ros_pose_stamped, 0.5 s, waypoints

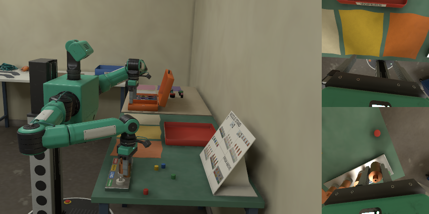R 447 -452 80, 0 0 -100, -18 -98 0, 32. L 351 180 239, 0 0 -100, 0 -100 0, 110. Base. Camera 684 -1715 713, -8 96 -26, 99 10 5
right_pose: {position: {x: 0.4472, y: -0.4520, z: 0.0804}, orientation: {x: 0.996, y: -0.091, z: -0.001, w: 0.000}}
right_gripper: {position: 0.0315}
left_pose: {position: {x: 0.3511, y: 0.1804, z: 0.2391}, orientation: {x: -1.000, y: 0.000, z: 0.001, w: 0.001}}
left_gripper: {position: 0.1100}
base: {forward: 0.0000, left: 0.0000, turn_left: 0.000}

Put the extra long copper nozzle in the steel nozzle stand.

right_pose: {position: {x: 0.4210, y: -0.4548, z: 0.0811}, orientation: {x: 0.996, y: -0.091, z: -0.002, w: 0.001}}
right_gripper: {position: 0.0003}
left_pose: {position: {x: 0.3511, y: 0.1806, z: 0.2391}, orientation: {x: -1.000, y: 0.000, z: 0.001, w: 0.000}}
base: {forward: 0.0001, left: -0.0001, turn_left: 0.000}
